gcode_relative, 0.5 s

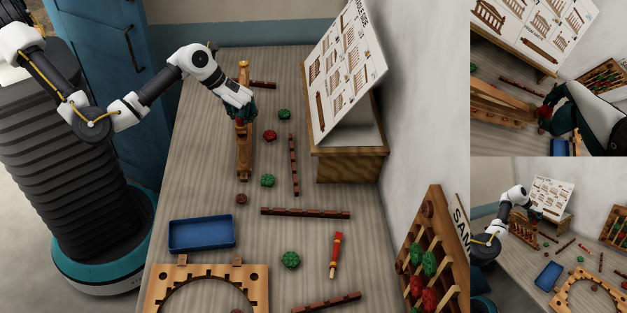R 460 -541 243, -1 -1 -100, 69 -72 0, 25, tips 18 25 124, 24 65 125, 7 64 125, -10 40 63, -21 39 56. Base. Camera 12 -1304 1024, 33 60 -73, 84 -54 -6

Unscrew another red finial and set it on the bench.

G91 G1 X-0.7 Y1.8 Z-0.5 A0.5 B0.2 C44.6 S10.1
M100 (thumb) -1.5 -0.2 0.2
M100 (index) 0.0 -1.3 0.0
M100 (middle) -0.4 -1.2 -1.1
M100 (ring) 0.1 0.3 -2.8
M100 (little) -0.6 0.6 -2.6
